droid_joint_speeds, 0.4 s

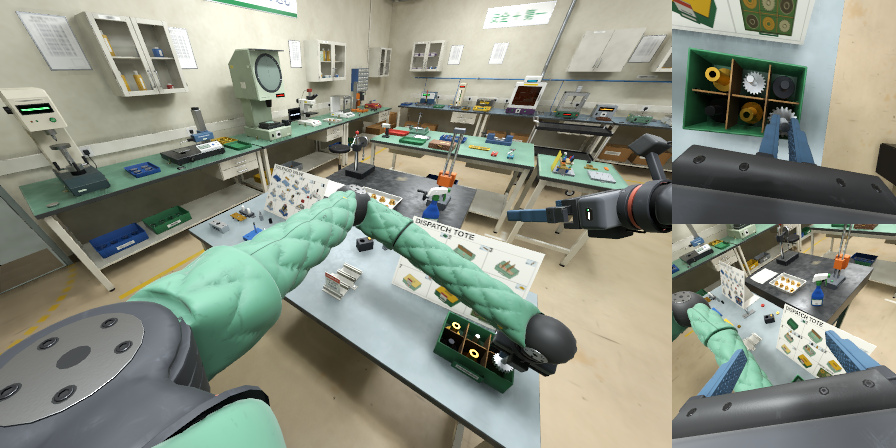R joints 50 29 -26 133 -121 90 17, 673 -63 526, 56 63 -54, 76 -65 4, 110. L joints 81 13 -105 110 -125 79 98, 635 -161 121, 35 -4 -94, -11 -99 0, 13. Torso joints 781. Base. Camera 138 48 758, 67 47 -57, 57 -82 -1

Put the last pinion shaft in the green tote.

[0.00, 0.00, 0.00, 0.00, 0.00, 0.00, 0.00, 0.00, -0.13, -0.01, -0.06, -0.10, -0.12, -0.09, -0.01, 1.00, 0.000, 0.000, 0.000, 0.000]
